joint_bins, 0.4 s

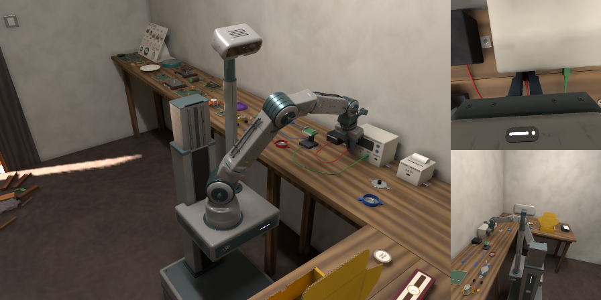R joints -47 29 39 85 -19 54 0, 210 584 45, 1 32 -95, 100 -3 0, 11. Torso joints 313. Base. Camera 974 -596 802, -72 49 -50, 58 82 -3

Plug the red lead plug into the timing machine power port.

123 134 126 119 125 132 130 0 128 128 128 128
